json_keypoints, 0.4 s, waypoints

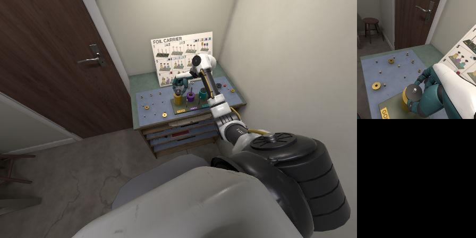R 531 -256 129, -19 34 -92, 87 50 0, 23, tips 15 21 124, 15 72 125, 7 45 62, -10 43 56, -22 42 51. Base. Camera 59 -34 672, 47 -22 -86, -42 -91 0
{"arm": {"points": [553.9, -297.0, 239.6, 512.6, -266.7, 129.0, 549.5, -245.5, 129.2], "thumb": [14.9, 21.1, 124.1], "index": [14.9, 72.0, 125.4], "middle": [6.6, 45.3, 62.4], "ring": [-10.1, 42.7, 56.1], "little": [-21.8, 42.0, 51.2]}, "base": [0.0, 0.0, 0.000]}

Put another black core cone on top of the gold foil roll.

{"arm": {"points": [552.9, -296.1, 227.5, 519.0, -262.3, 116.7, 542.5, -248.7, 116.9], "thumb": [15.9, 31.8, 122.1], "index": [16.2, 60.6, 123.3], "middle": [6.6, 44.5, 62.9], "ring": [-10.6, 42.2, 56.5], "little": [-21.1, 41.1, 52.0]}}
